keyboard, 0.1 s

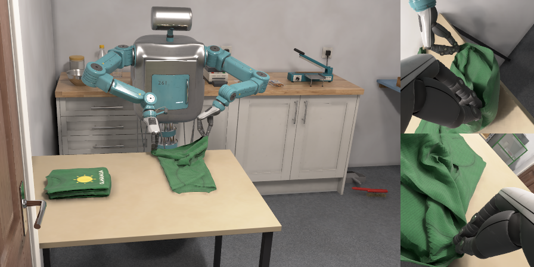R -172 822 1992, 2 100 -6, 23 -6 -97, 0, tips 12 41 125, 20 46 124, 5 51 126. L 60 768 2043, 4 97 -24, 98 0 18, 0, tips 14 -39 125, 23 -48 125, 6 -48 126. Base. Camera 856, 2 35 94, 100 -5 0

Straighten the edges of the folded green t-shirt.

R> r5 w1 q2
